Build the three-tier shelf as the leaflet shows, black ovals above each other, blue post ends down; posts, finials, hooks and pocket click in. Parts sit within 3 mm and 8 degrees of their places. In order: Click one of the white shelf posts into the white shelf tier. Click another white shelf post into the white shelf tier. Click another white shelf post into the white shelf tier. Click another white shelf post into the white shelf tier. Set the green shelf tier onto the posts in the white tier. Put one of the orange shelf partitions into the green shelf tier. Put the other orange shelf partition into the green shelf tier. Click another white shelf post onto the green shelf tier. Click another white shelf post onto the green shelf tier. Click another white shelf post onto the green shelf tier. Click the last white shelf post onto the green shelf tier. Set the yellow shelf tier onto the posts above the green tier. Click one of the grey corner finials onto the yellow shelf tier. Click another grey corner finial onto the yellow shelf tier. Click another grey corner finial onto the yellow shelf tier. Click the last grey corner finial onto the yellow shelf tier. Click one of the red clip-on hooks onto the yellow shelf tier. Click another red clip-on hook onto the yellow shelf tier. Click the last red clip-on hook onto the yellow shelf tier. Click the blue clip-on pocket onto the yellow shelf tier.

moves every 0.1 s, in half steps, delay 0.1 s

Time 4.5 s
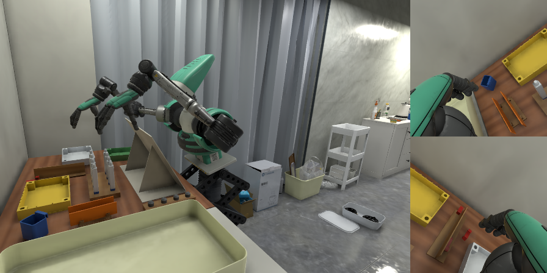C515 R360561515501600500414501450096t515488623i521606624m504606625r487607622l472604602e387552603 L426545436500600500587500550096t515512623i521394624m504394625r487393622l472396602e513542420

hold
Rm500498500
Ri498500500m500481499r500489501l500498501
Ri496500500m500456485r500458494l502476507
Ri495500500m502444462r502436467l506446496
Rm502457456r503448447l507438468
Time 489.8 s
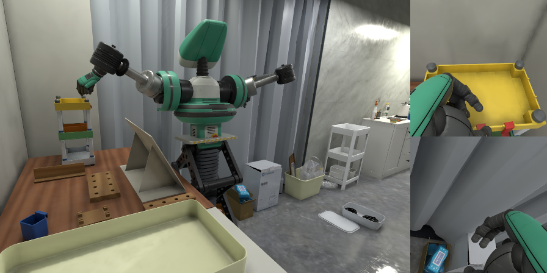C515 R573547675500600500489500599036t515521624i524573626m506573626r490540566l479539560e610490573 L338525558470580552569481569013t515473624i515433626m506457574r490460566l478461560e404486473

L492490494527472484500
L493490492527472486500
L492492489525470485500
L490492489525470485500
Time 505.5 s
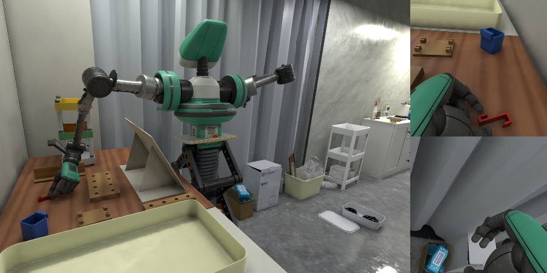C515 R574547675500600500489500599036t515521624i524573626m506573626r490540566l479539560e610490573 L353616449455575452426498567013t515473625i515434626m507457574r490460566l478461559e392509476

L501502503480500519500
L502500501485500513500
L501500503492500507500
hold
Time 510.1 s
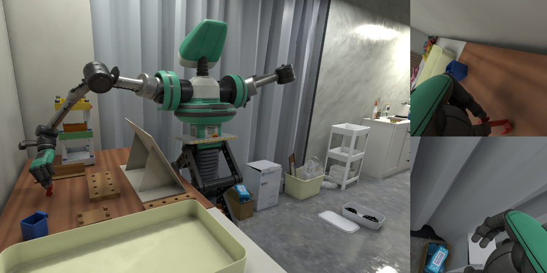C515 R574547675500600500489500599036t515521624i524573626m506573626r490540566l479539560e610490573 L349607449533594495493508599002t515468625i516447626m507456567r490458559l479460554e393505476

L490502502500518467500t502490497m500500501r500500501l500500501
L493502501499518469500t501491498
L495502502500516473500
L496502500500512482500i500502499
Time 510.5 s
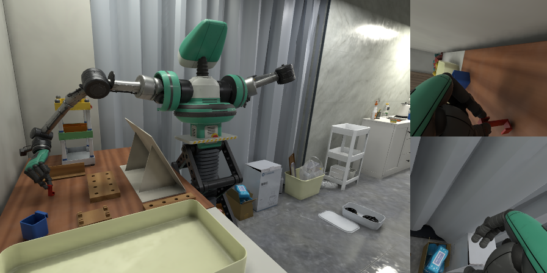C515 R573547675500600500489500599036t515521624i524573626m506573626r490540566l479539560e610490573 L348607449552585490508507599001t515468625i516447626m507456567r490458560l478460554e388511480

L497502501501506489500i500502499
hold
hold
hold
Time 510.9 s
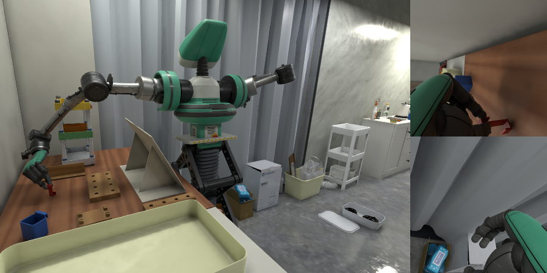C515 R574547675500600500489500599036t515521624i524573626m506573626r490540566l479539560e610490573 L347607449560579487514506599002t515468625i516447626m507456568r490458560l478460555e386513483

L501502498
L501506498502500501500
L500508500
L500508500504500500500
hold
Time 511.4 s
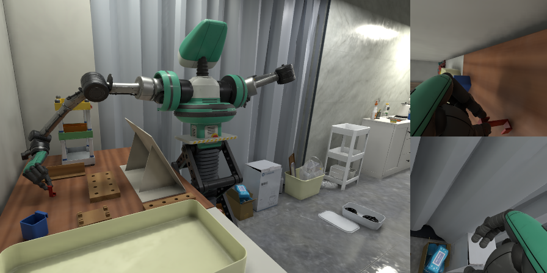C515 R574547675500600500489500599036t515521624i524573626m506573626r490540566l479539560e610490573 L347608449559580488514505599002t515468625i516447626m507456568r490458560l478460555e386514483

hold
hold
Lt501495499i500501500
Lt499500500i500499500
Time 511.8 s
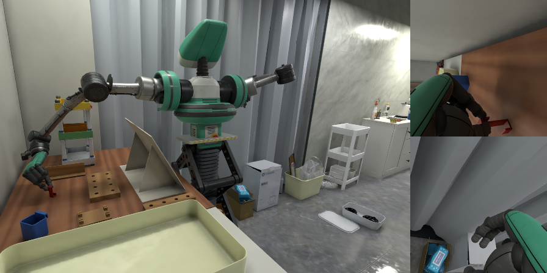C515 R574547675500600500489500599036t515521624i524573626m506573626r490540566l479539560e610490573 L347608449559580489514503599001t515468625i516447626m507456568r490458560l478460555e386514483

Lt500501500
Lt500502500i500499500
Lt501502500i500497501
Lt500502500i499495501
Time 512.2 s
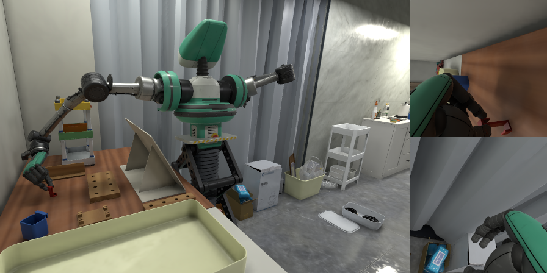C515 R574547675500600500489500599036t515521624i524573626m506573626r490540566l479539560e610490573 L347608449559580489514503599004t514471626i517447626m507456568r490458560l478460555e386514483

Lt501506499i498483500m500500503r500500502l500500502
Lt500503499i498488499m500501504r500502503
Lt500500499i499493498m500501505r500502503l500500502
Lt500496500i500500499m499500502r500501503l500500502
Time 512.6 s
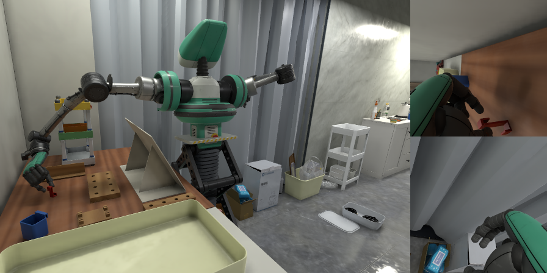C515 R574547675500600500489500599036t515521624i524573626m506573626r490540566l479539560e610490573 L347609449559580489514503599014t515474625i515435626m507456571r490459563l478460556e386514483

L500500500500502504500t500496500m499500502
L502498501503502512500r500500502e517484477
L507498499505504522500m500500502l501500501
L510496498508504530500t500499500
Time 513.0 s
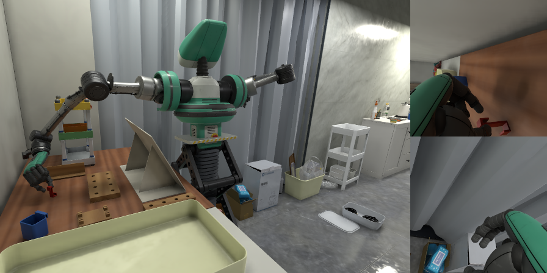C515 R573547675500600500489500599036t515521624i524573626m506573626r490540566l479539560e610490573 L347609449555583489515503599009t515471625i515436626m506457573r490460565l478460558e388512481

L512496499509504533500
L511496501510502536500l500501501
L511498501509502537500
L509498500509502537500
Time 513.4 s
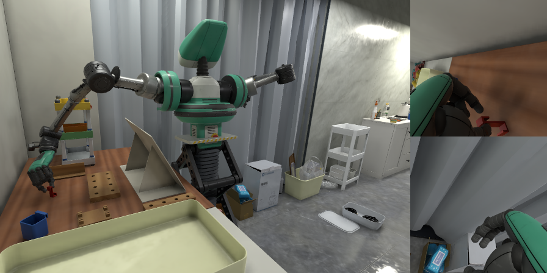C515 R574547675500600500489500599036t515521624i524573626m506573626r490540566l479539560e610490573 L349609449533594493517501599009t515470625i515436626m506456574r490460566l478461559e395504474

L510498498510502536500
L510498498508502535500l501500500
L510498498505502531500
L507500499505500522500
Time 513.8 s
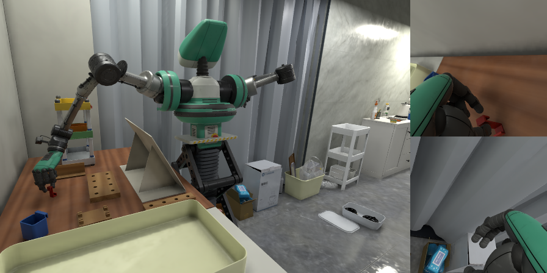C515 R574547675500600500489500599036t515521624i524573626m506573626r490540566l479539560e610490573 L350609449509600498518501598009t515470625i515436626m506456574r490460566l478461559e403496469

L503500499504500515500
hold
hold
hold
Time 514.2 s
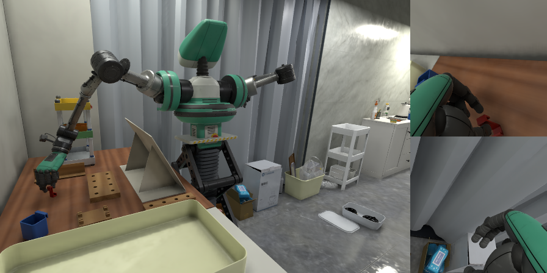C515 R574547675500600500489500599036t515521624i524573626m506573626r490540566l479539560e610490573 L350609449500600499518501598009t515470625i515436626m506456574r490460566l479461559e406494468

L501500503
L502502505t500496500i500503500
Lt500494500i500505500
Lt500494500i501505500
Lt500494500i501506500
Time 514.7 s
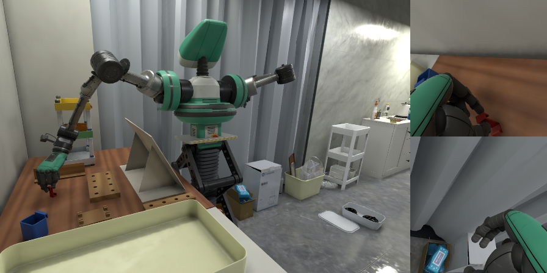C515 R574547675500600500489500599036t515521624i524573626m506573626r490540566l479539560e610490573 L350609450500600499518501598003t515466625i515439626m506456574r490460566l479461559e406494468

Lt500494500i501506500
Lt500497499i500503499
Lt501493497i501507497m500500498r500499499l500500499
Lt501490495i502511495m500500497r500500497l500500497
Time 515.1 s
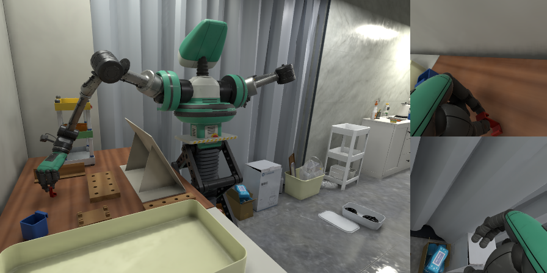C515 R574547675500600500489500599036t515521624i524573626m506573626r490540566l479539560e610490573 L350609450500600499518501598000t515464625i516442626m506456574r490460566l479461559e406494468

Li502510496l501500497
Lt501489497m500500497r500500497
Li501509497m500500497r500500497l501499498
Lm500500497l501500498
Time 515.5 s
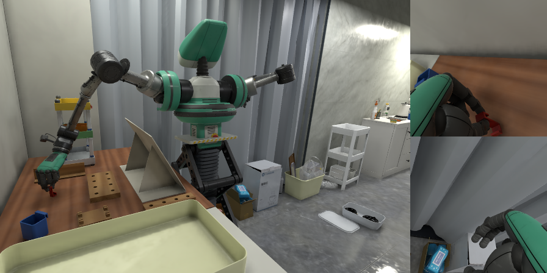C515 R574547675500600500489500599036t515521624i524573626m506573626r490540566l479539560e610490573 L350609450500600499518501598000t515463624i516443625m506456571r490460562l479461556e406494468

Lm500500497r500500497l500500498
Lm500500497r500499497l500500498
L500486500
L500464500i502510497m500500497r500499497l500499498
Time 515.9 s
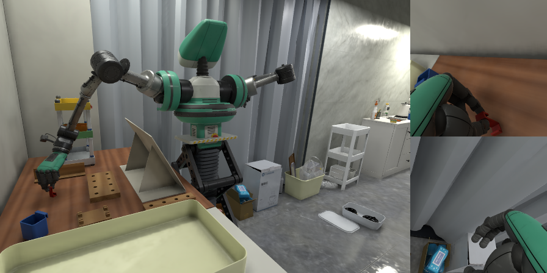C515 R574547675500600500489500599036t515521624i524573626m506573626r490540566l479539560e610490573 L350609450500600499518501598000t515463624i516442625m506456568r490460560l479460554e406494468

L492438503500502500500e532470493
L480416506500504500500e538464494
L465402512500508500500m500499498r500499499l500499499e535464497
L454400518500508500500e523468502
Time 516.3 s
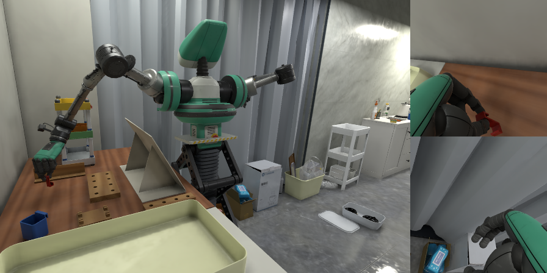C515 R574547675500600500489500599036t515521624i524573626m506573626r490540566l479539560e610490573 L348595451500600499520501598000t515463624i516442626m506456565r490459557l478459552e411489467

L443404526501510498500e513478506
L439408531501510498500m500500499r499499499e503486508
L437408534500510500500e498488508
L440408538500510500500e493490510
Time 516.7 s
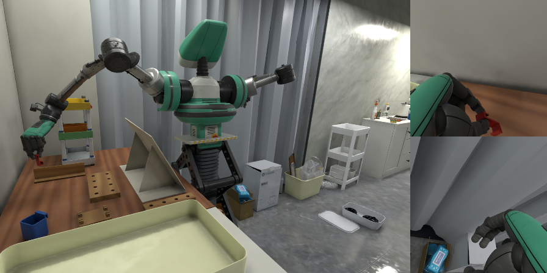C515 R574548675500600500489500599036t515521624i524573626m506573626r490540566l479539560e610490573 L338578455500600499526501597000t515463624i516442626m506455563r490458556l478459551e415484468

L442410543500510500500e488492512
L445412549500510500500e484494515
L447410555499510502500e481494516
L454412560500512500500
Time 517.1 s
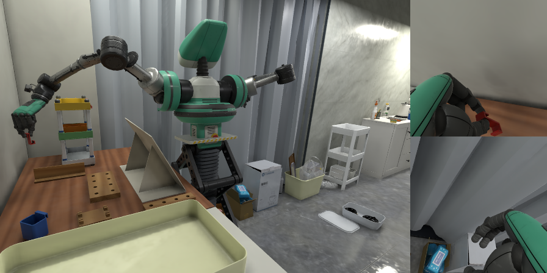C515 R574547675500600500489500599036t515521624i524573626m506573626r490540566l479539560e610490573 L325557465500600499534501594000t515463624i516442626m506455563r490458556l478459551e413482470

L459412562500512500500
L466414566500512500500
L474414572499512502500
L483416578500514500500
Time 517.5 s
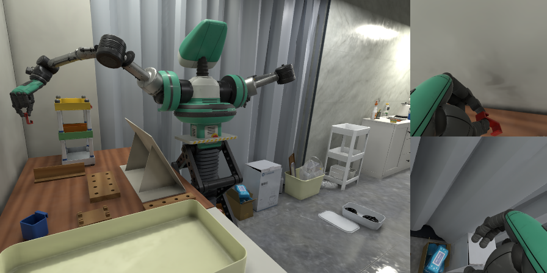C515 R573547675500600500489500599036t515521624i524573626m506573626r490540566l479539560e610490573 L317539478500600498541501591000t515463624i516442626m506455563r490458556l478459551e408480474

L491418580500514500500
L500422584500514500500
L510426587500514500500
L517430590500514500500
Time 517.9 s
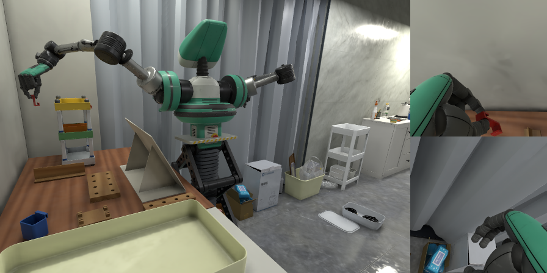C515 R573547675500600500489500599036t515521624i524573626m506573626r490540566l479539560e610490573 L315525492500600498549502587000t515462624i516442626m506455563r490458556l478459551e406476480

L528434591502514501500
L536440592502514501500t502490497r500499500e502482519
L545448592500516500500e503482517
L551458593500516500500
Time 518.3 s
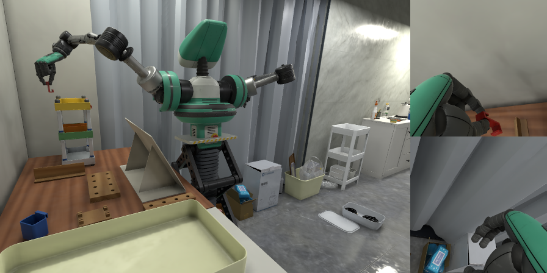C515 R573547675500600500489500599036t515521624i524573626m506573626r490540566l479539560e610490573 L320511511499600498557503582000t515463624i516442626m506455563r490458556l478459551e406472484

L558464592500516500500
L564474593500516500500
L570488591500516500500
L573504588501518498500
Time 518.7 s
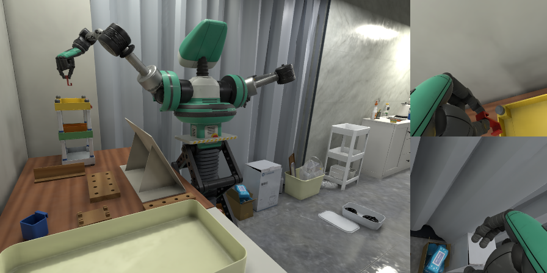C515 R574547675500600500489500599036t515521624i524573626m506573626r490540566l479539560e610490573 L333504532498600497567504574000t516463625i517442626m506455563r490457556l478459551e407468488

L571526578501518498500
L565552569501518498500
L547576551502518501500
L522594528502518501500
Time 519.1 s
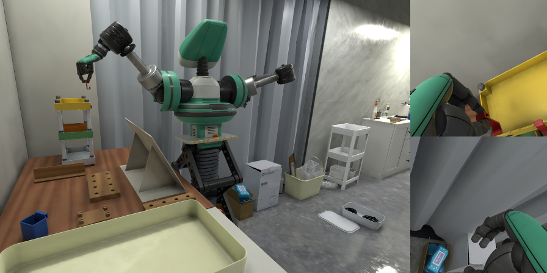C515 R574547675500600500489500599036t515521624i524573626m506573626r490540566l479539560e610490573 L347510548497600496576504565000t516463625i517442626m506455563r490457556l478459551e408466490

L505588509501514498500
L496568500501510498500
L495540497500506500500
L498518499
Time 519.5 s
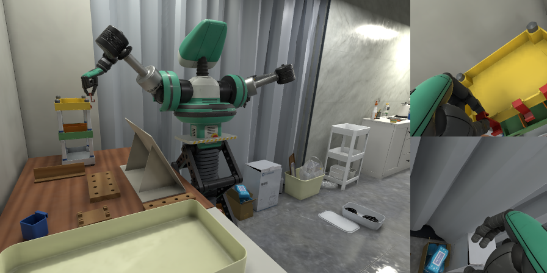C515 R573547675500600500489500599036t515521624i524573626m506573626r490540566l479539560e610490573 L348526550497600497581504558000t516463625i517442626m506455563r490457556l478459551e405469488

hold
hold
hold
L495504497496500494500
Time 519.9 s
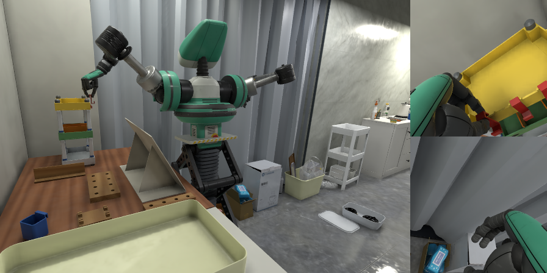C515 R574547675500600500489500599036t515521624i524573626m506573626r490540566l479539560e610490573 L348527550497600497582504557000t516463625i517442626m506455563r490457556l478459551e404470488

L490508497488502488500
L487510496484502483500
L486510498483500485500
L490514497487500489500
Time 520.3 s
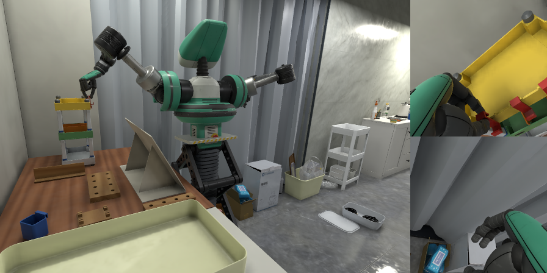C515 R574547675500600500489500599036t515521624i524573626m506573626r490540566l479539560e610490573 L346529549505599489583502556000t516463625i517442626m506455563r490457556l478459551e402470491

L496516498492500494500
L500516500496500498500
L500516500497500501500
L499516502498500504500
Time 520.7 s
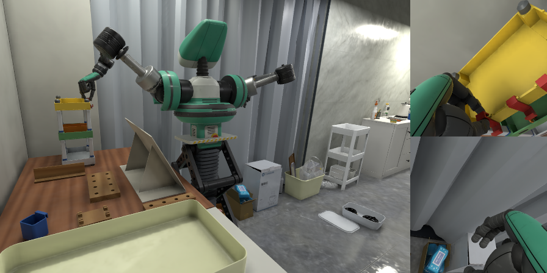C515 R574547675500600500489500599036t515521624i524573626m506573626r490540566l479539560e610490573 L346532549509598484582502557000t516463625i517442626m506455563r490457556l478459551e399470495

L499512502498500504500
L498506504498500504500
L498502504497500505500
L499500502503500508500
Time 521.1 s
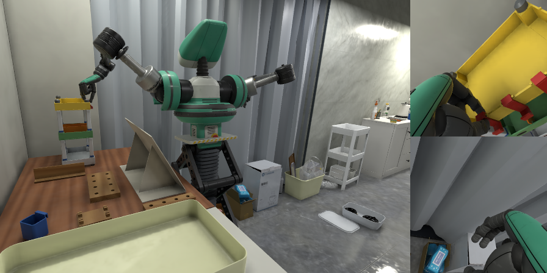C515 R574547675500600500489500599036t515521624i524573626m506573626r490540566l479539560e610490573 L345534549507598482582505556000t515463625i517442626m506455563r490457556l478459551e398470496

L502500501511500510500
L503500499519500511500
L502502496521500512500
L502502496516500508500
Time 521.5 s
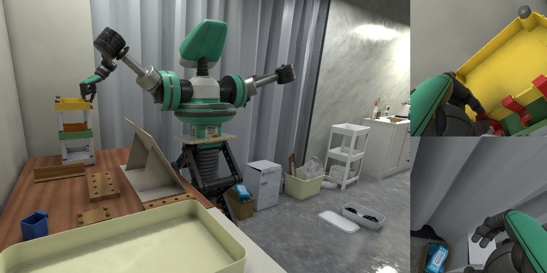C515 R574547675500600500489500599036t515521624i524573626m506573626r490540566l479539560e610490573 L345534549499600490582506557000t515463625i517442626m506455563r490457556l478459551e400470493

L501502498509500504500
hold
L500500500
hold
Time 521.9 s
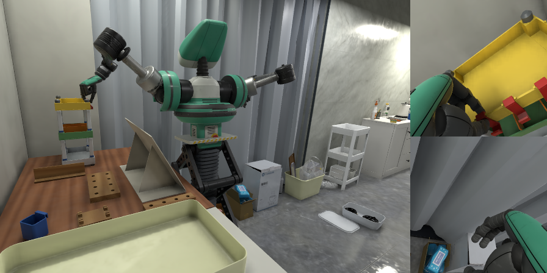C515 R574547675500600500489500599036t515521624i524573626m506573626r490540566l479539560e610490573 L346535549496600496582505557000t515463625i517442626m506455563r490457556l478459551e402472488

hold
L500508500t504481492i503519492m500500501r500500501
L498516499t505469485i505530485l501500501
L498522499t506464481i506535480
L496526498i506535480r500500499l500499500
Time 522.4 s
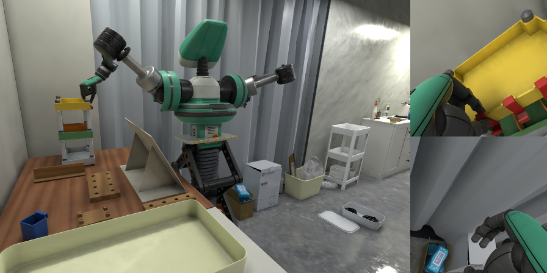C515 R574547675500600500489500599036t515521624i524573626m506573626r490540566l479539560e610490573 L346535549496600496582505557000t516462624i518443625m506455563r490457557l478459551e402472488

L496526498m500500499l500500499
Lt505465481
hold
hold
L498512499
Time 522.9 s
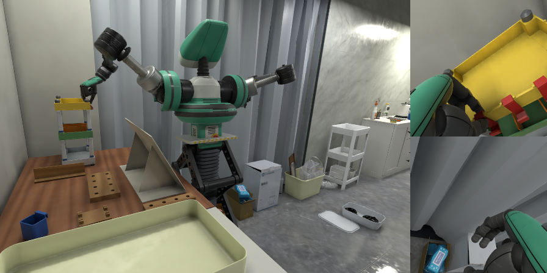C515 R574548675500600500489500599036t515521624i524573626m506573626r490540566l479539560e610490573 L346536549495600497582506557000t514461624i516443625m506455563r490457556l478459551e402472489

L498502499
L498494499
L501486498
L501486498
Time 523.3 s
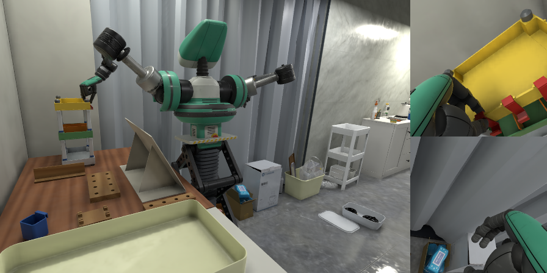C515 R573547675500600500489500599036t515521624i524573626m506573626r490540566l479539560e610490573 L346535549497600496582505557000t514461624i516443625m506455563r490457556l478459551e402472489

hold
hold
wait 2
L500504500t506461477i508538476
L500508500t505469484i507531483
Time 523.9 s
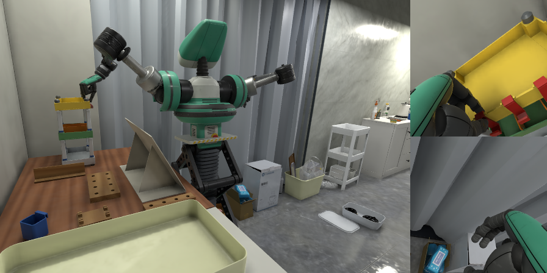C515 R573547675500600500489500599036t515521624i524573626m506573626r490540566l479539560e610490573 L346534549497600496582505557000t514461624i516443625m506455563r490457556l478459551e403471488

L500508500t501489496i502511496
Lt500501500i500499500
Lt500501500i500499500
Lt500501500i500498500
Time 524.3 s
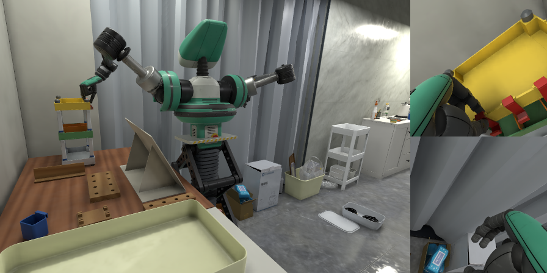C515 R574547675500600500489500599036t515521624i524573626m506573626r490540566l479539560e610490573 L346535549496600496582505557000t514462624i516442625m506455563r490457556l478459551e402472488

Lt500501500i499498500
Lt500506500i499495500m500500502r500501501l500501501
Lt501510500i499492500r500503503l501502503
Lt501508500i500495500m500501507r500502506l501502505
Lt501504500m500503506r500501506
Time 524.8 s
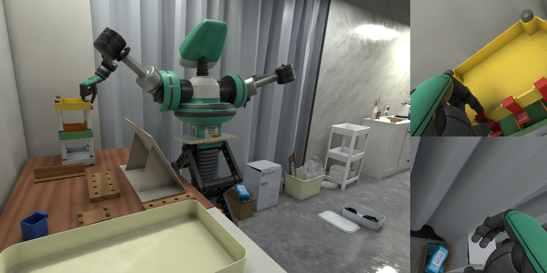C515 R574547675500600500489500599036t515521624i524573626m506573626r490540566l479539560e610490573 L346535549496600496582505557008t514469624i515436626m506455564r490459557l478460552e402472488

Lm500501507r500500503
Lm500500505r500500502l500500502
Lr500500502
Ll500500502
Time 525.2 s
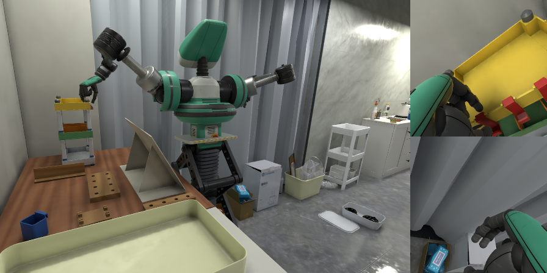C515 R574547675500600500489500599036t515521624i524573626m506573626r490540566l479539560e610490573 L346535549497600496582505557013t515473624i515433626m507457571r490460562l479461556e402472488

Lm500500501r500500502
Lr500500502l500500502
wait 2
L500474500t500501500i500499500
L500448496
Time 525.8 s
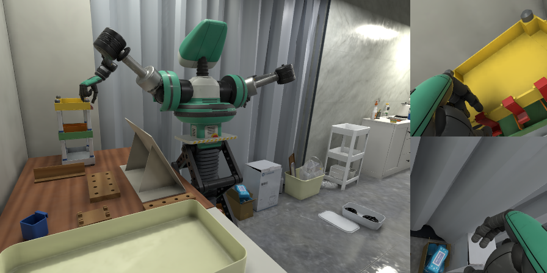C515 R574547675500600500489500599036t515521624i524573626m506573626r490540566l479539560e610490573 L346535549497600496582505557013t515473624i515434626m507457574r490460566l478461559e402472488

L498432477493494501500l501500500
L495438455489488499500
L489458426486480498500
L484482404485476495500
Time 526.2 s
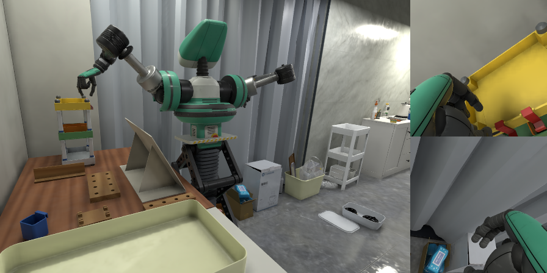C515 R574547675500600500489500599036t515521624i524573626m506573626r490540566l479539560e610490573 L345524544497600492580507560014t515474624i516433626m507457574r490460566l479461559e406469488

L478508392486472491500
L477524391491470487500
L478538394495470487500
L480548397500472487500
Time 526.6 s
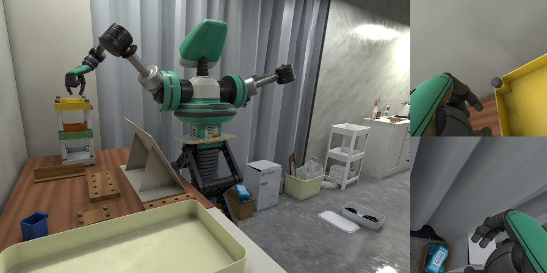C515 R574547675500600500489500599036t515521624i524573626m506573626r490540566l479539560e610490573 L342523527503599485569509571014t515474624i516433626m507457574r490460566l479461559e410469484

L482560403502476487500
L483566405504476487500
L486572409504478487500
L489576413505480489500
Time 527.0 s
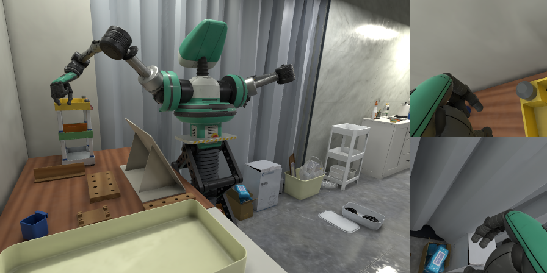C515 R574547675500600500489500599036t515521624i524573626m506573626r490540566l479539560e610490573 L339535504517598488554501584014t515474624i516433626m507457574r490460566l479461559e411472480

L493582417505482489500
L494582420504484491500
L498582421504486491500
L502582421503488493500
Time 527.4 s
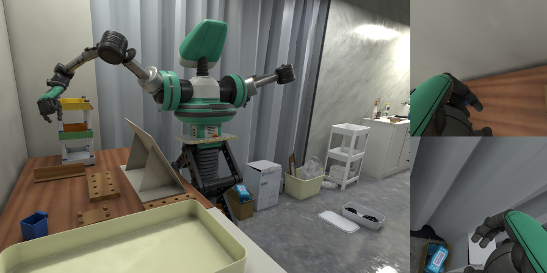C515 R574547675500600500489500599036t515521624i524573626m506573626r490540566l479539560e610490573 L337551487526596496542493591014t515474624i516433626m507457574r490460566l479461559e409477477

L505582420501490494500
L508582419500490496500
L510578418499492497500
L516574417499494497500e495526487
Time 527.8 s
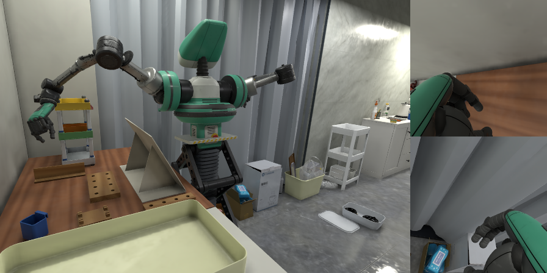C515 R574547675500600500489500599036t515521624i524573626m506573626r490540566l479539560e610490573 L338568471532595500534489593014t515474624i516433626m507457574r490460566l479461559e406482475

L520568412498496499500
L523562409
L528554405496498505500
L532546405
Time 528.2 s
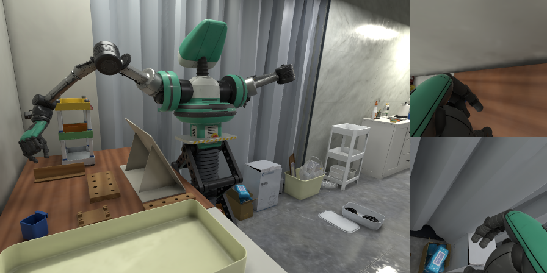C515 R573547675500600500489500599036t515521624i524573626m506573626r490540566l479539560e610490573 L342582453533594501531489595014t515474624i516433626m507457574r490460566l479461559e405486473

L538538401495500506500e514508485
L543530401495500506500e520508481
L550522400492500507500e525502481
L556516402494500508500e526498483
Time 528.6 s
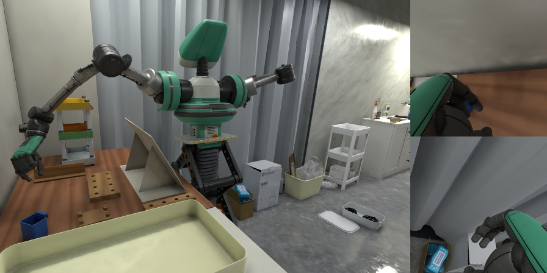C515 R573547675500600500489500599036t515521624i524573626m506573626r490540566l479539560e610490573 L348590436530595499530492595014t515474624i516433626m507457574r490460566l479461559e408488470

L563510406494500508500e532494484
L568506408497500507500e537494482
L574504415497500507500e540494481
L575506423497498507500
